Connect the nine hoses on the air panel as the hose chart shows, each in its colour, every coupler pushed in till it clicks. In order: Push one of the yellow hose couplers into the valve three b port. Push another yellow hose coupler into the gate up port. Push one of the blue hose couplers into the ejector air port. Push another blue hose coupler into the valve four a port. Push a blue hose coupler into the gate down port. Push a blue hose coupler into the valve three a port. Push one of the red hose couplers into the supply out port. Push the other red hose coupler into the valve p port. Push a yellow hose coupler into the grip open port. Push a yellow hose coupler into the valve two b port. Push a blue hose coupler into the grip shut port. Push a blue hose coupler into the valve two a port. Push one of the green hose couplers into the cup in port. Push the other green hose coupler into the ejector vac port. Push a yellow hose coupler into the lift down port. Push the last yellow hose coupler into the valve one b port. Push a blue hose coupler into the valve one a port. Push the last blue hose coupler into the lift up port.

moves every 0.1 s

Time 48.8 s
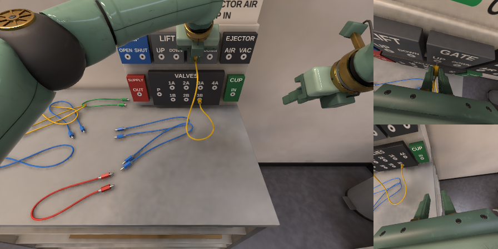C546 R567564330494582557600500510029e629543262 L509561381501582558600500498013e453524302 E500546

L500499505
L500499505
L500499505500500500500
L500500506
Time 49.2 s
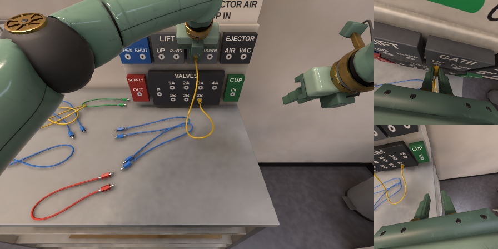C546 R567564330494582557600500510029e629543263 L509561383501582557600500498013e456524302 E500546

L500500507
L499500508
L499500508
hold
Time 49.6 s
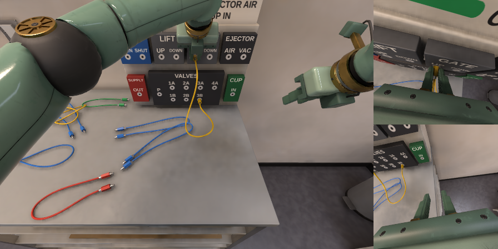C546 R567564330494582557600500510029e629543263 L509561384501582557600500498013e459525302 E500546

L499500502
L499500500
hold
hold
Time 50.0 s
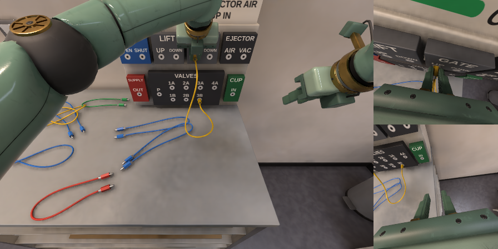C546 R567564330494582557600500510029e629543263 L509561384501582557600500498013e457525301 E500546

L500500500500500500515
hold
hold
hold
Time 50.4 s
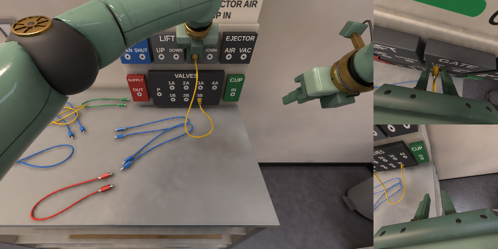C546 R567564330494582557600500510029e629543262 L509561384501582557600500498028e457525301 E500546

L500498498
L498489491
L495477482
L486474473e465476498
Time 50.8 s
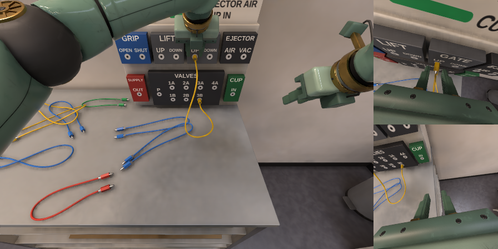C546 R567564330494582557600500510029e629543262 L507554379502582558600500497028e453522301 E500546

L476478467500501500500
R499499499 L467489466
L460500467499502500500
L457507468
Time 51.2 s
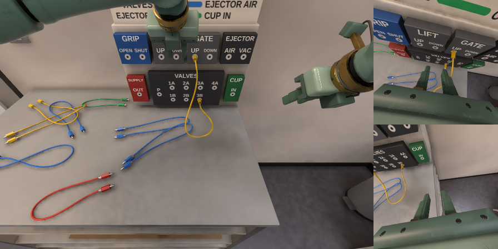C546 R567564330494582557600500510029e629543262 L492551365503581558600500495028e429514300 E500546

L457510469499501500500
L457510470499501500500
L457511471498502501500
L457511471498502501500
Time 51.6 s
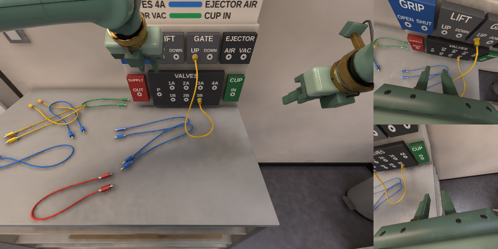C546 R567564330494582557600500510029e629543262 L473556352504581558600500493028e406515293 E500546

L457511470
L457511470499501500500
L457511471499502500500
L460511473
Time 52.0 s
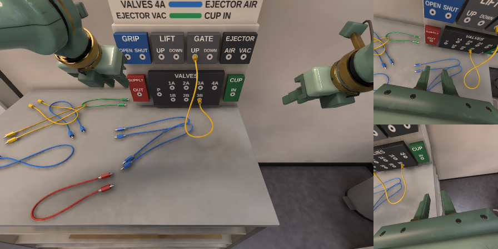C546 R567564330494582557600500510029e629543262 L456560341506581558600499490028e386520281 E500546

L464510475499501501500
L469508478
L474507482499501501500
L484504489
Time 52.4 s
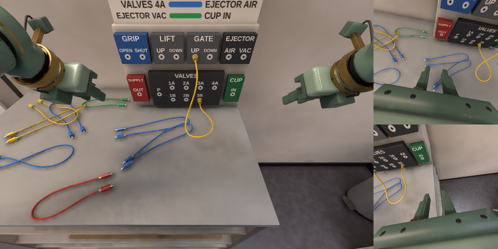C546 R567564330494582557600500510029e629543263 L442564332506582557599500489028e374526269 E500546

hold
L499500499500500500500
hold
hold
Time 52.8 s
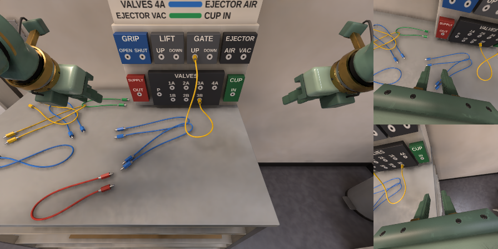C546 R567564330494582557600500510029e629543262 L441564331507582557599500489028e373527267 E500546

hold
B500498507
B498495521
B497491538
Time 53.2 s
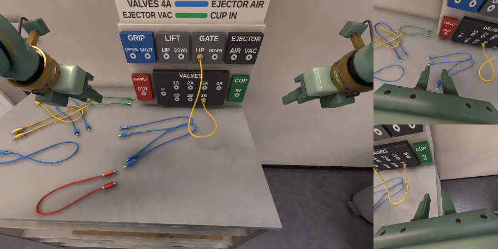C546 R567564330494582557600500510029e629543260 L441564331506582557599500489028e373527269 E500546

B496488552
B496487560
B496486564
B495486562
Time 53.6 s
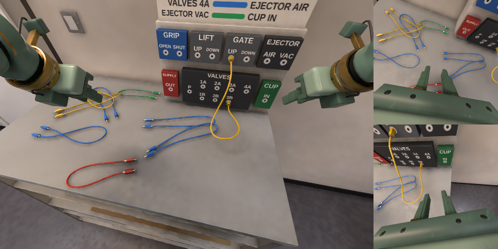C546 R567564330494582557600500510029e630543260 L441564331507582557599500489028e374527270 E500546

B496487555
B497490544
B497494528
B499497512
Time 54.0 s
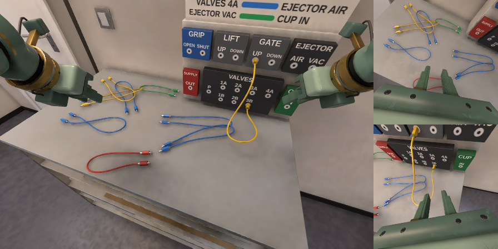C546 R567564330495582557600500510029e629543262 L441564331507582557599500488028e373527267 E500546

hold
hold
hold
hold
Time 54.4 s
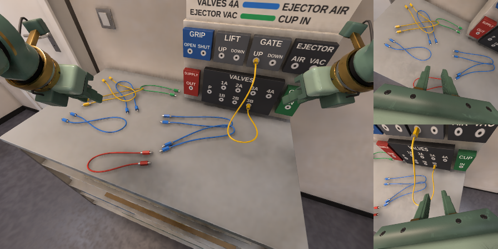C546 R567564330494582557600500510029e629543263 L441564331507582557599500489028e373527267 E500546

R485502500500491500500
R469506501500481500500
R459508502500475500500
R453508502500471500500
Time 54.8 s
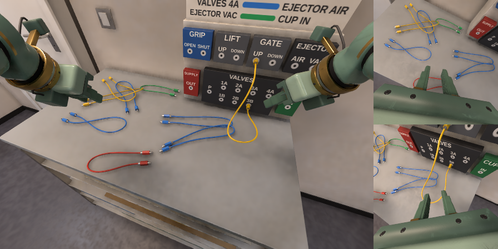C546 R553567331478582553592500538029e626546267 L441564331507582557599500489028e373527267 E500546

R451509501500469500500
R451509500500469500500
R451509500500470501500
R452509500500470501500
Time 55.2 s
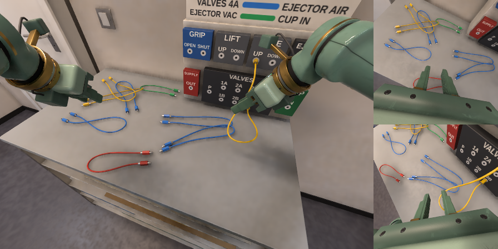C546 R531571331457582537565500576029e617553279 L441564331506582557599500489028e373527267 E500546

R453509499500469500500
R453508499500469500500
R453509499500470501500
R454509498500470501500
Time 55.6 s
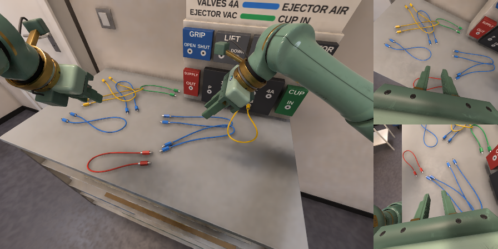C546 R510575331444582513523501597029e602558290 L441564331506582557599500489028e373527267 E500546

R455509498501470500500e454511521
R455510499501470500500e450509519
R455515499500470500500e448508516
R459522499500472500500
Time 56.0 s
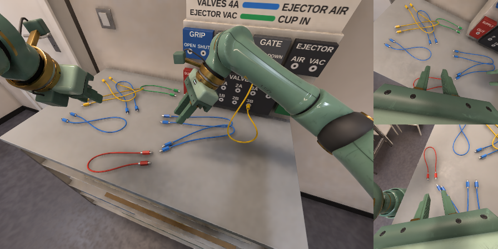C546 R493580331444582489482500598029e580562299 L441564331506582557599500489028e373527267 E500546

R469533499500478500500
R480542499501486500500
R490543500501493500500
R496539500501497500500
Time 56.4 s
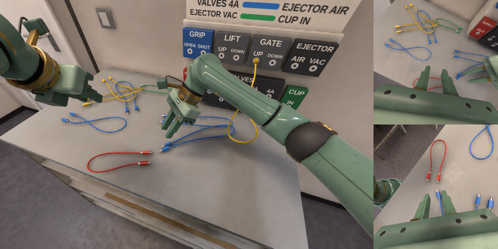C546 R483597331448582476458501591029e566569299 L441564331506582557599500489028e373527267 E500546

R498532500
R500524500
R501513499
hold
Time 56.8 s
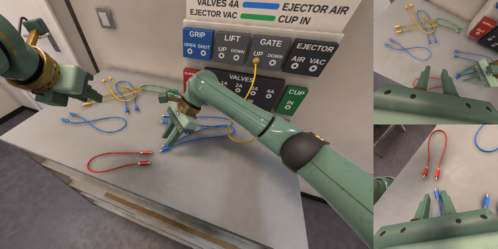C546 R482608331448582476458500591029e565575297 L441564331507582557599500489028e373527267 E500546

R501500500500500500500
hold
hold
hold
R493504496500499501495
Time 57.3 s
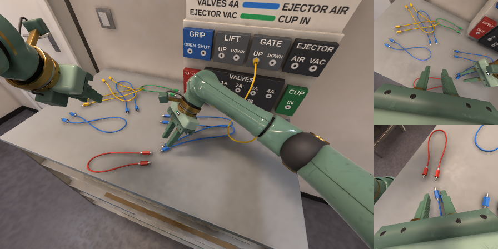C546 R482608331448582476458500591029e565575297 L441564331507582557599500489028e373527267 E500546

R487509493499497502500
R485511492499497502500
R486510492499497502500
R489511493
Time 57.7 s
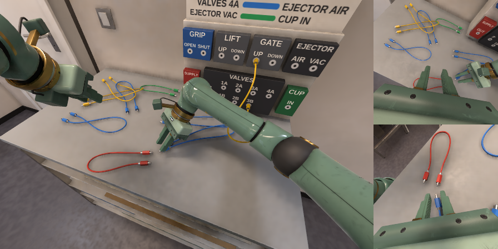C546 R476612328447580472453500589024e560578296 L441564331507582557599500489028e373527267 E500546

R493512496500498501500
R496511498
R499509499
R504505502
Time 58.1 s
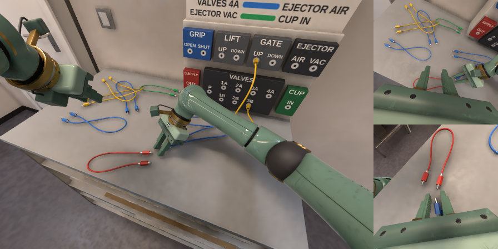C546 R474617327447580471452500588024e557580294 L441564331507582557599500489028e373527267 E500546

R509501504
R512499506
R512499506
R510499505
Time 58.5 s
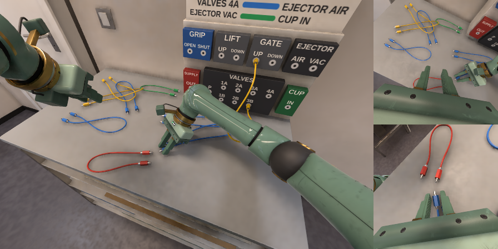C546 R479617329447579471452500588024e560580294 L441564331507582557599500489028e373527267 E500546

R508500504
R505500502
hold
hold
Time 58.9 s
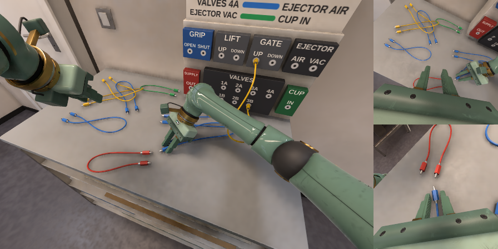C546 R481618330447580471452500588024e561580294 L441564331507582557599500489028e373527267 E500546

hold
R500499500500500500476
hold
hold
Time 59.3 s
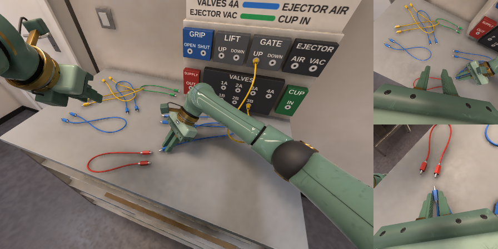C546 R481617331447580471452500588014e561580295 L441564331507582557599500489028e373527267 E500546

hold
R500491499500501500500
R499474500
R499458501499503501500
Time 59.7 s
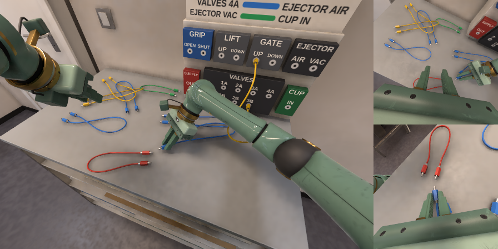C546 R481612331446580472453500588014e562578296 L441564331507582557599500489028e373527267 E500546

R500448502499506502500
R500444503499510503500
R499444504498513504500
R498442507498518505500
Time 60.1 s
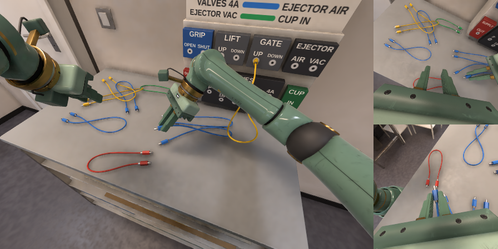C546 R480589332440577479467500594014e567568299 L441564331507582557599500489028e373527267 E500546

R498442509498523507500
R498442511499526508500
R499443512500528509500
R499442513501529509500
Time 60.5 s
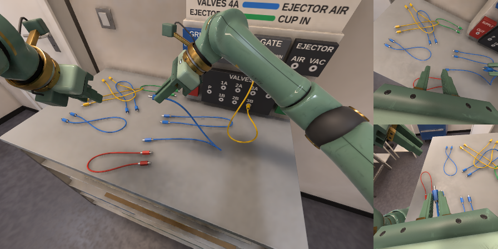C546 R480566336429571500499500600014e574559301 L441564331507582557599500489028e373527267 E500546

R500442513502529509500e508476503
R501443513503529509500e504473503
R502442514503529508500e500467503
R503442514504529508500
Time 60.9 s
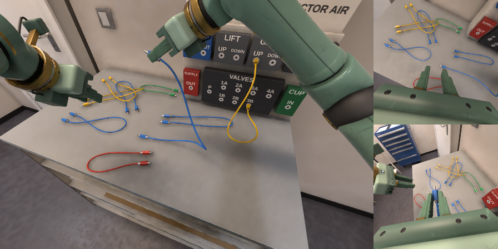C546 R480537343429559539548500588014e576546302 L441564331507582557599500489028e373527267 E500546

R503442513505530507500
R504442512506530507500
R505441512507529506500
R506441512508529505500
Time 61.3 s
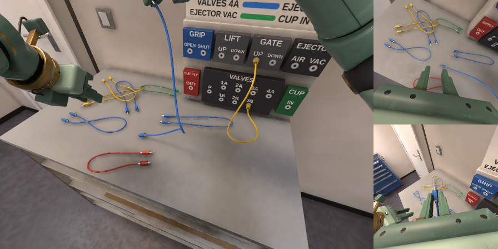C546 R482512349449548571581500558014e571525302 L441564331507582557599500489028e373527267 E500546

R506442512508530504500
R506445511508529503500
R506449509507526502500
R507454507507523501500
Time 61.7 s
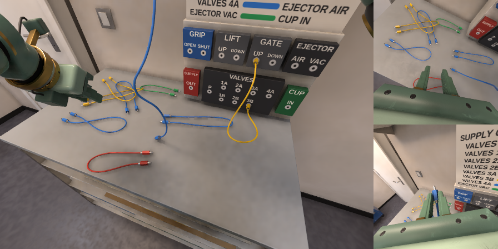C546 R485488354482537591598500520014e557505295 L441564331506582557599500489028e373527267 E500546

R506462505506520501500
R504474503504514500500
R502488502
R502498501501501500500
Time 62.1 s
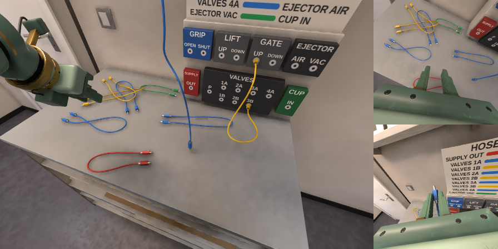C546 R486476356501531595600500499014e546497289 L441564331507582557599500489028e373527267 E500546

hold
hold
R499500499
hold
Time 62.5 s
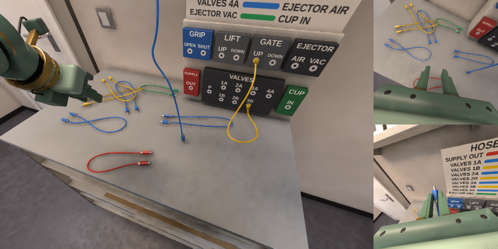C546 R486476356501530595600500499014e546498289 L441564331507582557599500489028e373527267 E500546

hold
hold
hold
hold
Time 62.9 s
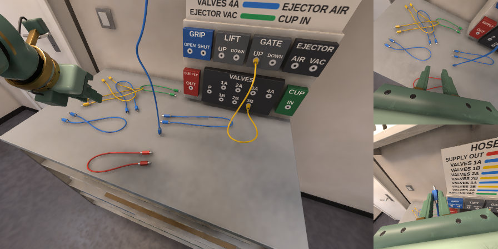C546 R486476356501531595600500499014e546498289 L441564331507582557599500489028e373527267 E500546

hold
hold
hold
hold
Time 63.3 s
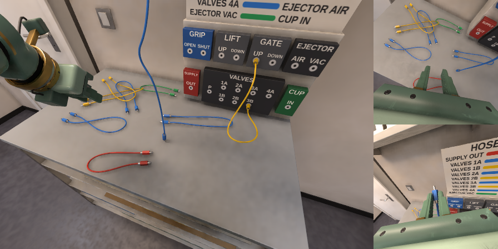C546 R486476356501531595600500499014e546498289 L441564331507582557599500489028e373527267 E500546

R500502499
R500504499
R501505499
R501505499
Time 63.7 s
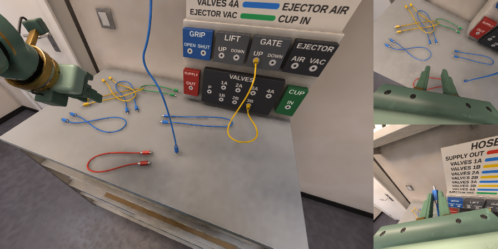C546 R486478356501531595600500499014e547499290 L441564331507582557599500489028e373527267 E500546

R500505500
R500505500
R500505499
R501504499
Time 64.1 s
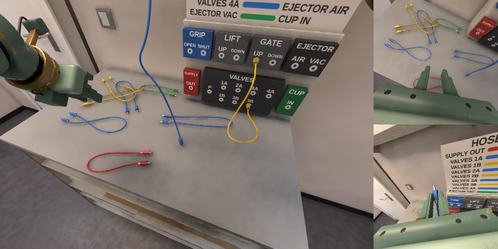C546 R486480356501531595600500499014e548500291 L441564331507582557599500489028e373527267 E500546

R501503499
R500504499
R500504499
R500504499
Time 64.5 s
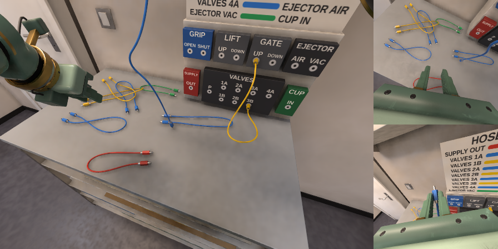C546 R486482356501531595600500499014e549501291 L441564331507582557599500489028e373527267 E500546

R500504499
R500504499
R500503500
hold
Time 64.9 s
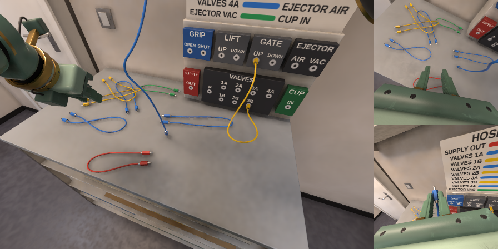C546 R486484356501531595600500499014e549502292 L441564331507582557599500489028e373527267 E500546

hold
hold
hold
hold
